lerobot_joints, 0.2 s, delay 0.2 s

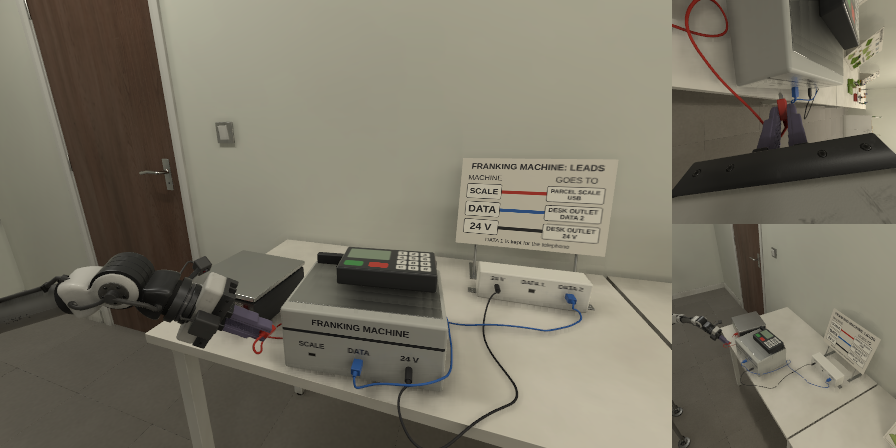R joints -77 63 101 138 -56 -47 -90, 655 -145 125, 49 -68 -55, 19 -53 82, 11. Torso joints 623. Base. Camera 272 -438 455, 89 35 -30, 36 -93 -2
{"j1.pos": -76.6, "j2.pos": 62.5, "j3.pos": 101.0, "j4.pos": 137.9, "j5.pos": -56.1, "j6.pos": -47.1, "j7.pos": -89.7, "grip.pos": 10, "t1.pos": 623.0, "forward.pos": 0.0, "left.pos": 0.0, "turn_left.pos": 0.0}

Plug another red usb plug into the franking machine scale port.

{"j1.pos": -90.2, "j2.pos": 42.3, "j3.pos": 121.6, "j4.pos": 133.8, "j5.pos": -39.7, "j6.pos": -19.6, "j7.pos": -86.2, "grip.pos": 0, "t1.pos": 623.5, "forward.pos": 0.2, "left.pos": 0.0, "turn_left.pos": 0.0}
